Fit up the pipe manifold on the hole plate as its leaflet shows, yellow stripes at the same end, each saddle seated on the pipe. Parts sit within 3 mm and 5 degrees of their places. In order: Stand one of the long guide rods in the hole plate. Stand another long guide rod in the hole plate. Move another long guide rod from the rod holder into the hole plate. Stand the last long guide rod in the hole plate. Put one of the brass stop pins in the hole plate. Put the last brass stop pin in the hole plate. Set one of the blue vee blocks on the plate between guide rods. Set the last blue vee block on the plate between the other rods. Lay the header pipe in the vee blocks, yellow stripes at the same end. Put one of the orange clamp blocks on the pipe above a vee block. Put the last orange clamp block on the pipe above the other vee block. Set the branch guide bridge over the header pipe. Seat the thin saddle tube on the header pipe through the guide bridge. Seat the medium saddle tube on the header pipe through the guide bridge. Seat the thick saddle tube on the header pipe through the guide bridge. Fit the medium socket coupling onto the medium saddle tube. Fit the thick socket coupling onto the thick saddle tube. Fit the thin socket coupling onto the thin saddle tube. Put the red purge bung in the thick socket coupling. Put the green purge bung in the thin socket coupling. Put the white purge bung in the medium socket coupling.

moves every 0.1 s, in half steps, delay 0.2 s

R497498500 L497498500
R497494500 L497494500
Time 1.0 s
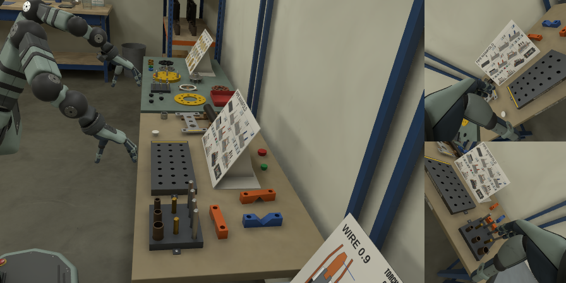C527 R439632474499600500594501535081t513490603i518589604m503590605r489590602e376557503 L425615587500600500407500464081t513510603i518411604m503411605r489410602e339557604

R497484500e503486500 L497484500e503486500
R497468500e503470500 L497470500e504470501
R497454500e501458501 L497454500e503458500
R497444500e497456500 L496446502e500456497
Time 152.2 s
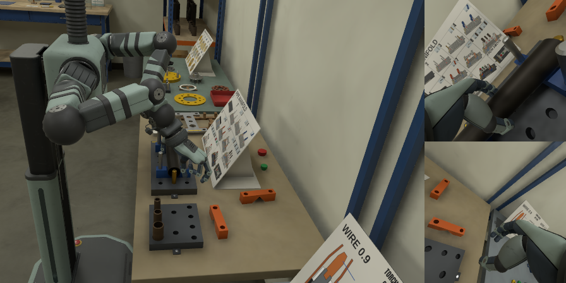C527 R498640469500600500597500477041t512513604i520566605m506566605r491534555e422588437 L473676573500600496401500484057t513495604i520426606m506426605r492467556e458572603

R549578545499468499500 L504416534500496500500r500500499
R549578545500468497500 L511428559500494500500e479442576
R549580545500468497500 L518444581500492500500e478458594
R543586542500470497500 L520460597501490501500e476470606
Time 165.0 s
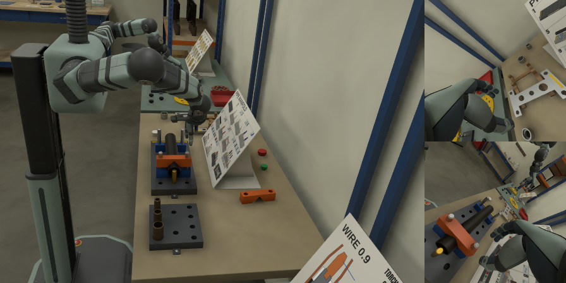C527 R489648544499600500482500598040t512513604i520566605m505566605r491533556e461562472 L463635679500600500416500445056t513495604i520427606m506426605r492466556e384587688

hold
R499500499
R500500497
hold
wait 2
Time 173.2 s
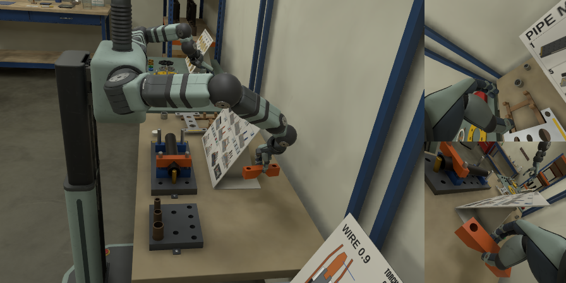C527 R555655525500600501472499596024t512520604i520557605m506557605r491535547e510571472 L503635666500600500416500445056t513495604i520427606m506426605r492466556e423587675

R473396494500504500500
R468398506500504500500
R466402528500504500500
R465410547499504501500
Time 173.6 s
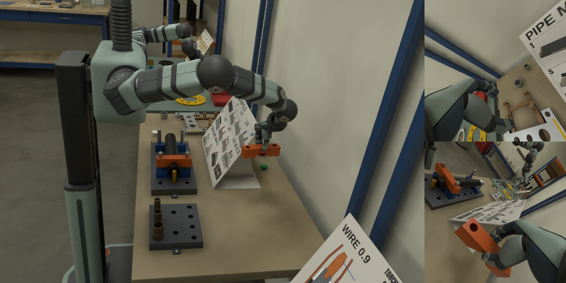C527 R550634524500600501475499597024t512520604i520557605m506557605r491535547e503558465 L503635666500600500416500445056t513495604i520427606m506426605r492466556e423587675

R464418562
R466426569500504500500
R466432578
R465438582
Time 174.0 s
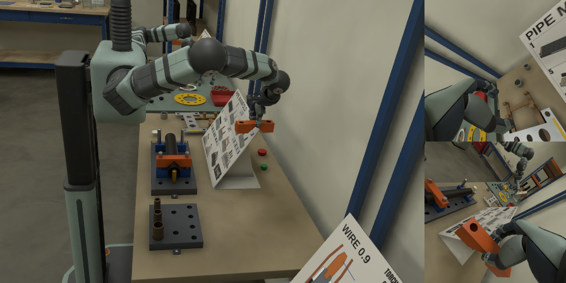C527 R543617536500600500477500597024t512520604i520557605m506557605r491535547e498550468 L503635666500600500416500445056t513495604i520427606m506426605r492466556e423587675

R467448586501502501500
R467460586501504501500
R474492566e516504533
R482520540
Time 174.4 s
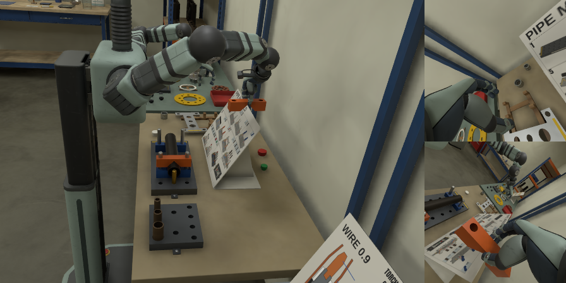C527 R536607553499600500479500598024t512520604i520557605m506557605r491535547e498545476 L503635666500600500416500445056t513495604i520427606m506426605r492466556e423587675

R492522514
R496508502
hold
hold
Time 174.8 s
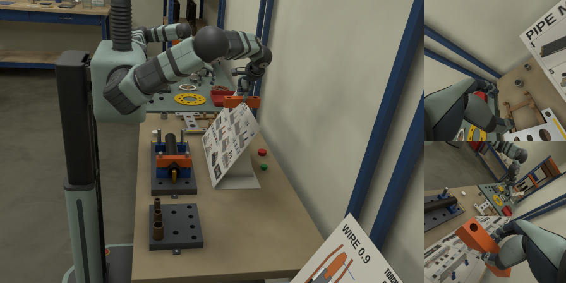C527 R535610559499600500480499598024t512520604i520557605m506557605r491535547e501547479 L503635666500600500416500445056t513495604i520427606m506426605r492466556e423587675

hold
hold
hold
R500498494
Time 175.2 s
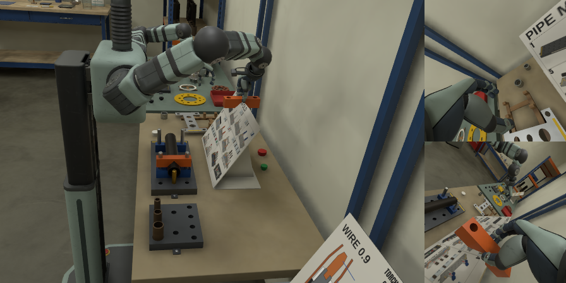C527 R534610560500600501480499598024t512520604i520557605m506557605r491535547e501547479 L503635666500600500416500445056t513495604i520427606m506426605r492466556e423587675

hold
hold
R497498497
hold
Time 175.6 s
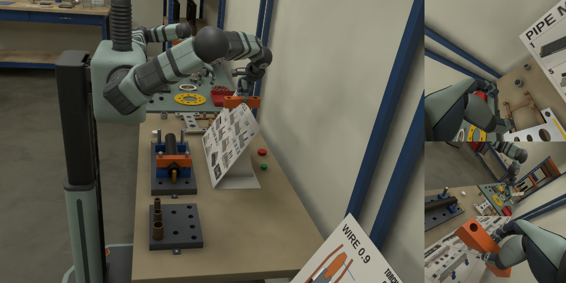C527 R535610559499600501480499598024t512520604i520557605m506557605r491535547e501547479 L503635666500600500416500445056t513495604i520427606m506426605r492466556e423587675

B497502500
B489506500
B477512500
B466519500
B456525500
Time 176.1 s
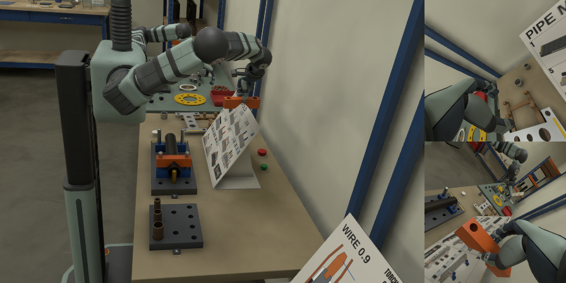C527 R533611560499600501480499598024t512520604i520557605m506557605r491535547e496547480 L501635667499600500416499445056t513495604i520427606m506426605r492466556e418588676

B448529501
B443531501
B443531501
B446530500
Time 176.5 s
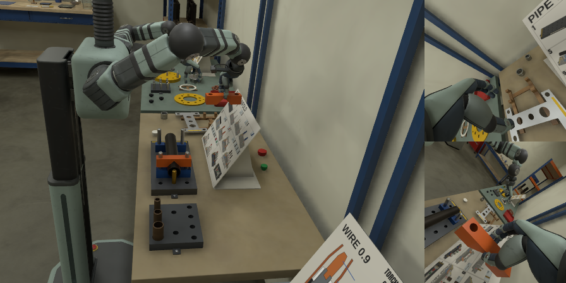C527 R511610568500600501480499598024t512520604i520557605m506557605r491535547e474547488 L479635675500600500417500445056t513495604i520427606m506426605r492466556e396588685

Rt504528490m499487496r500501500 B450528500
B457524500
B466519500
B477513500
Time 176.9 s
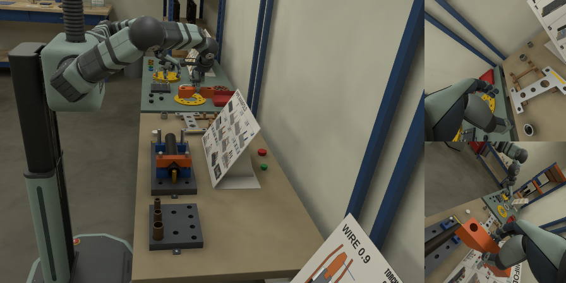C527 R485610578500600501480499598024t512520604i520557605m505557605r491536547e452547497 L453635685500600500417500445056t513495604i520427606m506426605r492466556e374586693

hold
hold
hold
hold
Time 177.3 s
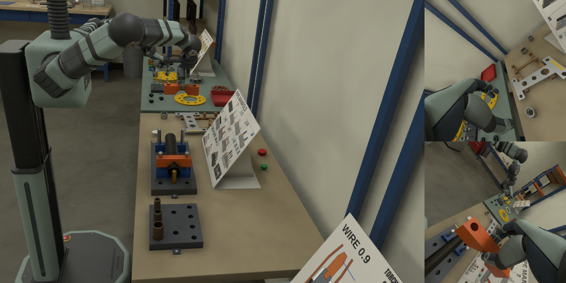C527 R478610581500600500479500598024t513520604i520557605m505557605r491536547e445547499 L446635688500600500417500445056t513495604i520427606m506426605r492466556e368586695

hold
hold
hold
hold
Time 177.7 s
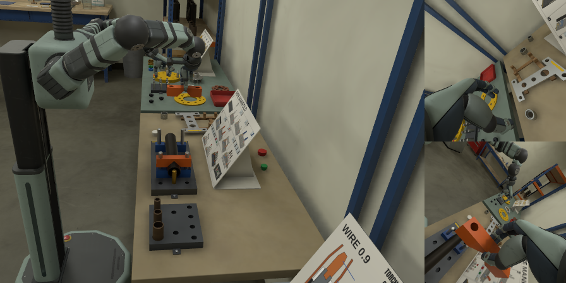C527 R480610580499600501480499598024t513520604i520557605m505557605r491536547e446547499 L448635687499600500417500445056t513495604i520427606m506426605r492466556e367587695

hold
R496524504
R484548518500502500500
R474574528
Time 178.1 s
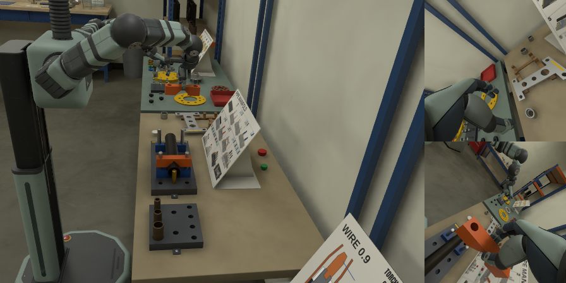C527 R479612580499600501480499598024t513520604i520557605m505557605r491536547e446548500 L448635687500600500417500445056t513495604i520427606m506426605r492466556e368587695

R473586532500504500500
R473594535500504500500
R475594534501504499500
R473596532
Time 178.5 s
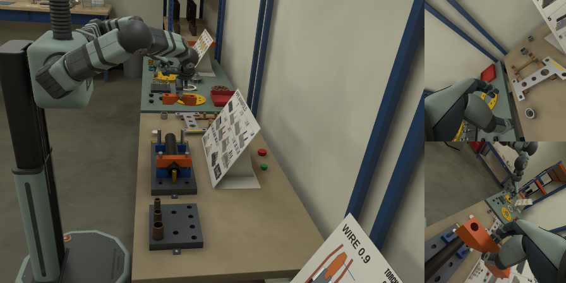C527 R475627586499600500482500598024t513520604i520557605m505557605r491536547e451554505 L447635687500600500417500445056t513495604i520427606m506426605r492466556e367587695

R474592531500504500500e528556537
R477580528e524552536
R483558522501502499500e517540529
R488530510e509522517
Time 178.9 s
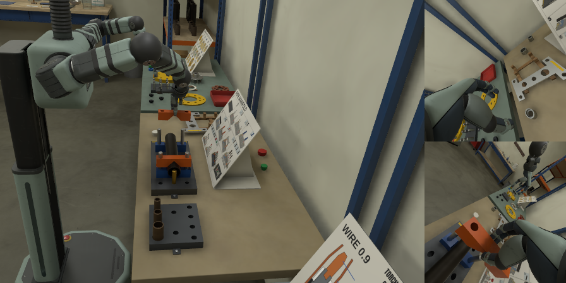C527 R470647594499600500484500599024t513520604i520557605m505557606r491536547e457565512 L447635687500600500417500445056t513495604i520427606m506426605r492466556e367587695

R493508502
hold
hold
hold
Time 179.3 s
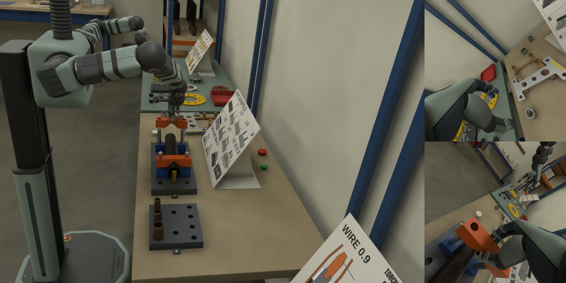C527 R468653596500600501484499599024t513520604i520557605m505557606r491536547e458567514 L447635687500600500417500445056t513495604i520427606m506426605r492466556e367587695

hold
R497500497500498497500
R497504497501498496500
R497508497501498496500
R497510497
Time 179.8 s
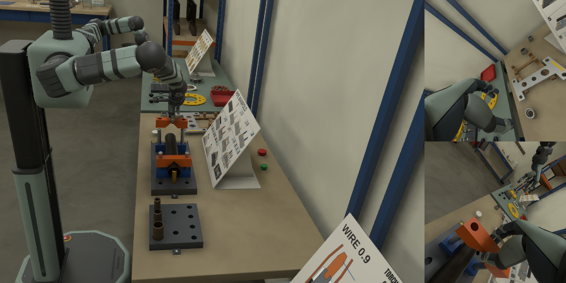C527 R468653596501600501484499599024t513520604i520557605m505557606r491536547e458567514 L447635687500600500417500445056t513495604i520427606m506426605r492466556e367587695

R497512497t502528490i498486496m499487495
R497516497
R497524497
R497534497
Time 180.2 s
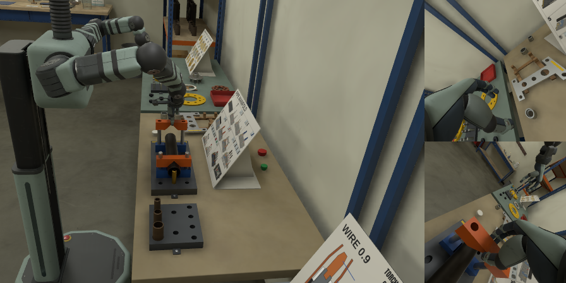C527 R468657596502600501483499599024t512520604i519557605m505557606r491536547e459569515 L447635687500600500417500445056t513495604i520427606m506426605r492466556e367587695

R500542497
R498548496
R497542497
R497532497
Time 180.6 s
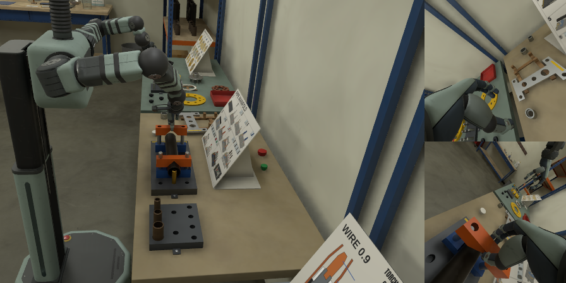C527 R468665596502600501483499599024t512520604i519557605m504557606r491536547e460575516 L447635687500600500417500445056t513495604i520427606m506426605r492466556e367587695

R499516499
hold
hold
hold
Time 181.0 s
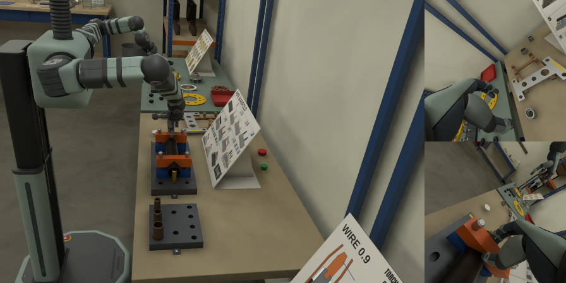C527 R468670596502600501483499599024t512520604i519557605m504557606r491536547e460578518 L447635687500600500417500445056t513495604i520427606m506426605r492466556e367587695

R497502497t501521493i499489497m500490496 Lt500501500i500498500m500498500
Rt500507498i500496499m500496499 Lt500505500i500495500m500495500
Rt500499500i500501500m500501500
hold
Ri500501500m500501500
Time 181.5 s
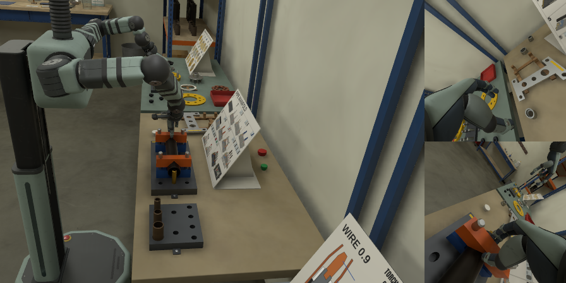C527 R468670596502600502483499599026t512519604i519558605m505557606r491536547e461578518 L447635687500600500417500445062t513498604i520423606m506423605r492466556e367587695

R500500497t501500500i500501500m500501500
Rt500498500i500503500m500503500
Rt500494500i500506500m500506500r500499502
Rt500495500r500499504
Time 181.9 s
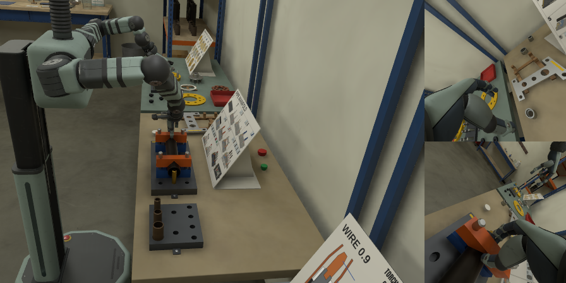C527 R468670596502600501483499599029t512518604i519560606m505560606r491536547e461578518 L447635687500600500417500445065t513500604i520422606m506422605r492466556e367587695

Rt501498500i500502500m500502500r500499504
R497496497r500499505 L500500497
R497484497 L515516495500504500500
R499468499t500501500r500499503 L534534493500510500500
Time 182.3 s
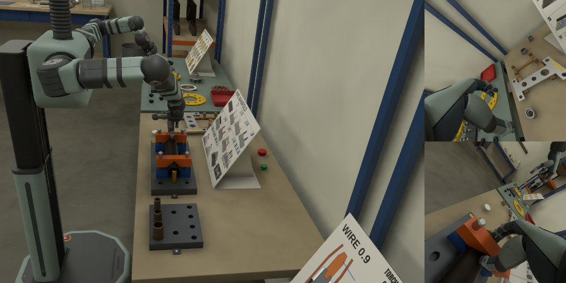C527 R468670596502600501483499599038t513514604i519564606m505564606r491535552e461578518 L447635687500600500417500445065t513500604i520422606m506422605r492466556e368587695

R499452499e495474490 L551552489500514500500e534466496
R500444494500502500500i501500500m501500500e494472483 L563564487501516499500
R502444472500512500500r500500501e490464464 L570570486501518499500
R503450446500524500500 L570570486501520499500
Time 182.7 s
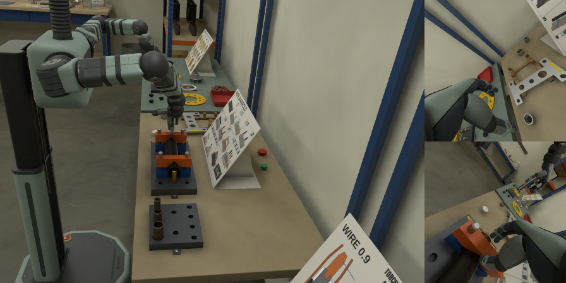C527 R468663596502600501483499599037t513514604i519564606m505564606r491534555e459573515 L455644686499600500413499451065t513500604i520422606m506422605r492466556e374580695

R505462426500534500500 L569570484500520497500
R505474418500538500500 L569570484500518497500
R505480418501538501500 L570572486499518499500
R505484418501538501500 L567576486499518499500
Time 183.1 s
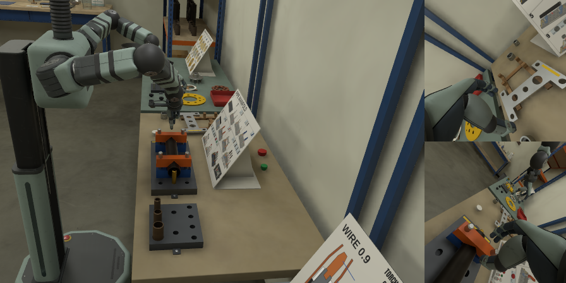C527 R469654585502600501502499600037t513514604i520564606m506564606r491534556e456566501 L470659684499600500407500463065t513500604i520422606m506422605r492466556e391575691

R507486419499538501500 L558580488500516497500
R505486418499540501500e466494431 L548582490500514497500
R504484419500538500500e463498431 L532572492
R504484419500538500500e462500435 L517558494499504499500
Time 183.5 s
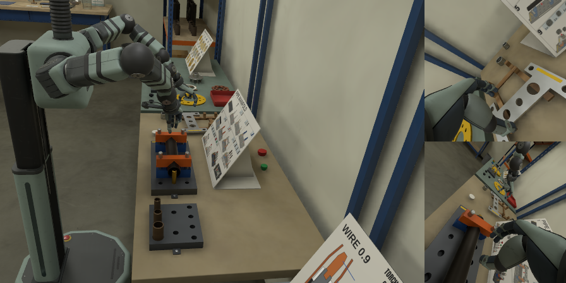C527 R471651568502600500529499596037t513514604i520564606m506564606r491534556e449563485 L483675682499600500404500474065t513500604i520422606m506422605r492466556e409581685

R504484419500538500500 L505532494
R504486419499538501500 L500512497501502499500
R505486418499540501500
R507486419500538500500
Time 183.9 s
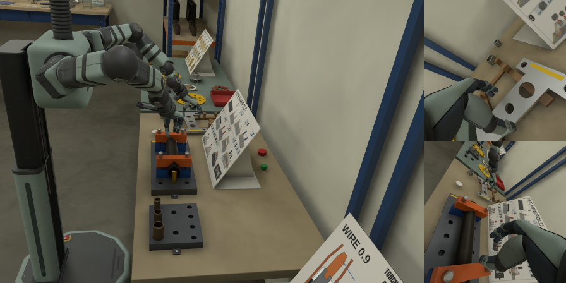C527 R473648550502600500557499582037t513514604i520564606m506564606r491534556e440563471 L487685681500600500403500477065t513500604i520422606m506422605r492466556e413586682

R507486419500538500500
R505486421500538500500
R505484421500538500500
R505484421500538500500e450522460
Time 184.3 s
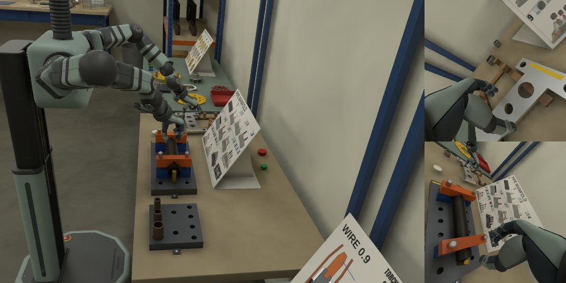C527 R474645533501600500578499563037t513514604i520564606m506564606r491534556e429564460 L487685681500600500403500477065t513500604i520422606m506422605r492466556e414586682

R504486419499538501500e455526464
R504486419499540501500
R505484421499540501500
R505486421500538500500
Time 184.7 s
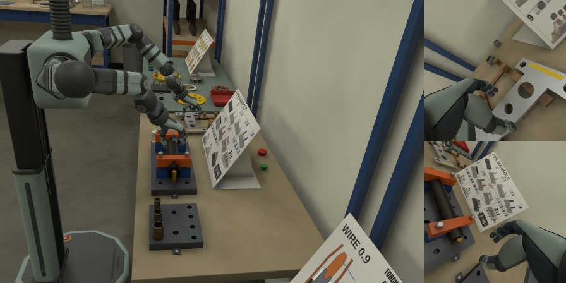C527 R476642516501600500592500539037t513514604i520564606m506564606r491534556e418570452 L487685681500600500403500477065t513500604i520422606m506422605r492466556e414586682

R505486421500538500500
R505486421500538500500e472540483
R505484418499538501500e480542487
R504486419499538501500e484536491
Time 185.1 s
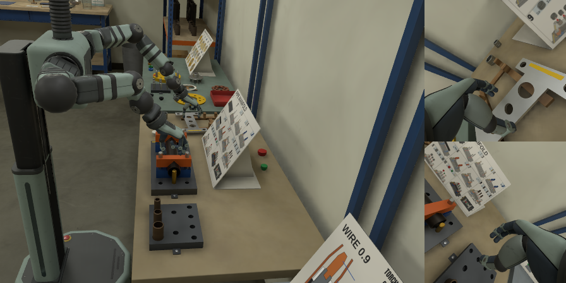C527 R478639502500600500599500515037t513514604i520564606m506564606r491534556e410578447 L487685681500600500403500477065t513500604i520422606m506422605r492466556e414586682

R505486421500538500500e486522495
R505484423499538499500e488516495
R503486435499532499500
R501492449499526501500
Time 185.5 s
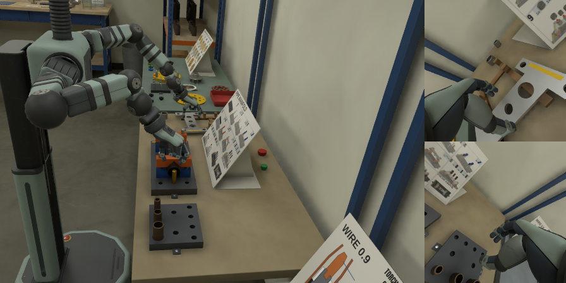C527 R480636483500600501599500484037t513514604i520564606m506564606r491534556e406586445 L487685681500600500403500477065t513500604i520422606m506422605r492466556e414586682

R500494470500516500500
hold
R497498500
hold
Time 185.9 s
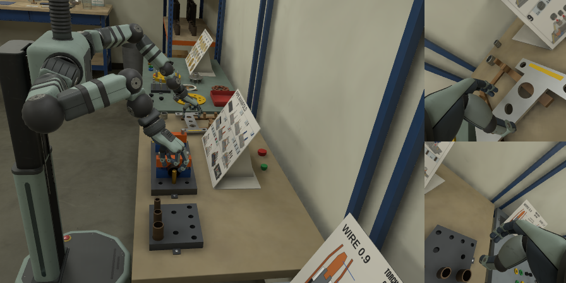C527 R480635476500600501596500472037t513514604i520564606m506564606r491534556e406587444 L487685681500600500403500477065t513500604i520422606m506422605r492466556e413586682

R497498500
hold
L497504500
L496518502
